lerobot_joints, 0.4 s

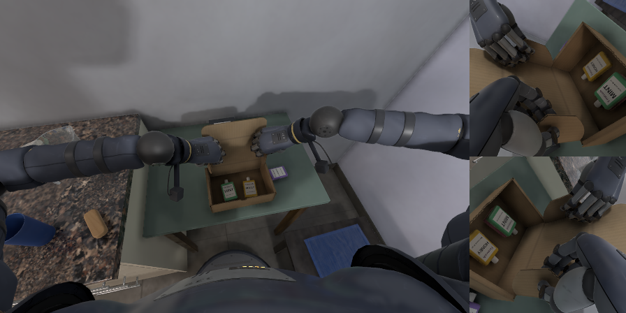R joints 81 62 -100 122 80 -35 -40, 455 -147 178, 37 1 -93, -2 100 0, 8, tips 15 40 121, 21 60 123, 4 65 124, -13 64 122, -27 79 109. L joints 71 44 -91 127 46 -52 5, 437 40 177, 37 6 -93, -16 99 0, 13, tips 15 -36 123, 21 -61 124, 4 -66 124, -13 -63 122, -27 -75 109. Torso joints 770. Base. Head -6 56. Camera 121 -8 669, 56 -6 -83, -11 -99 0
{"right_j1.pos": 80.7, "right_j2.pos": 62.2, "right_j3.pos": -99.9, "right_j4.pos": 121.9, "right_j5.pos": 80.5, "right_j6.pos": -35.1, "right_j7.pos": -39.6, "right_grip.pos": 8, "right_thumb_x.pos": 15.1, "right_thumb_y.pos": 39.6, "right_thumb_z.pos": 121.0, "right_index_x.pos": 20.8, "right_index_y.pos": 60.1, "right_index_z.pos": 123.4, "right_middle_x.pos": 3.9, "right_middle_y.pos": 64.7, "right_middle_z.pos": 124.1, "right_ring_x.pos": -12.5, "right_ring_y.pos": 64.5, "right_ring_z.pos": 122.0, "right_little_x.pos": -26.9, "right_little_y.pos": 78.8, "right_little_z.pos": 109.1, "left_j1.pos": 70.8, "left_j2.pos": 43.7, "left_j3.pos": -90.8, "left_j4.pos": 126.6, "left_j5.pos": 45.7, "left_j6.pos": -51.6, "left_j7.pos": 4.9, "left_grip.pos": 13, "left_thumb_x.pos": 15.0, "left_thumb_y.pos": -35.6, "left_thumb_z.pos": 122.5, "left_index_x.pos": 20.9, "left_index_y.pos": -60.8, "left_index_z.pos": 123.9, "left_middle_x.pos": 4.2, "left_middle_y.pos": -65.6, "left_middle_z.pos": 123.9, "left_ring_x.pos": -12.7, "left_ring_y.pos": -63.5, "left_ring_z.pos": 122.0, "left_little_x.pos": -27.2, "left_little_y.pos": -74.6, "left_little_z.pos": 108.7, "t1.pos": 769.5, "forward.pos": 0.0, "left.pos": 0.0, "turn_left.pos": 0.0, "pan.pos": -6.1, "tilt.pos": 56.0}

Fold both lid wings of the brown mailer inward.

{"right_j1.pos": 80.3, "right_j2.pos": 60.4, "right_j3.pos": -99.7, "right_j4.pos": 122.5, "right_j5.pos": 77.2, "right_j6.pos": -35.2, "right_j7.pos": -35.4, "right_grip.pos": 23, "right_thumb_x.pos": 15.0, "right_thumb_y.pos": 28.5, "right_thumb_z.pos": 123.5, "right_index_x.pos": 20.8, "right_index_y.pos": 68.4, "right_index_z.pos": 125.0, "right_middle_x.pos": 3.9, "right_middle_y.pos": 69.7, "right_middle_z.pos": 124.5, "right_ring_x.pos": -12.5, "right_ring_y.pos": 68.3, "right_ring_z.pos": 122.0, "right_little_x.pos": -27.6, "right_little_y.pos": 78.1, "right_little_z.pos": 109.1, "left_j1.pos": 70.3, "left_j2.pos": 41.1, "left_j3.pos": -90.2, "left_j4.pos": 125.8, "left_j5.pos": 44.4, "left_j6.pos": -53.2, "left_j7.pos": 6.7, "left_grip.pos": 26, "left_thumb_x.pos": 15.4, "left_thumb_y.pos": -26.1, "left_thumb_z.pos": 124.5, "left_index_x.pos": 20.9, "left_index_y.pos": -69.3, "left_index_z.pos": 125.4, "left_middle_x.pos": 4.2, "left_middle_y.pos": -70.5, "left_middle_z.pos": 125.7, "left_ring_x.pos": -12.7, "left_ring_y.pos": -67.7, "left_ring_z.pos": 122.0, "left_little_x.pos": -27.6, "left_little_y.pos": -74.8, "left_little_z.pos": 108.7, "t1.pos": 769.6, "forward.pos": 0.0, "left.pos": 0.0, "turn_left.pos": 0.0, "pan.pos": -6.2, "tilt.pos": 56.0}
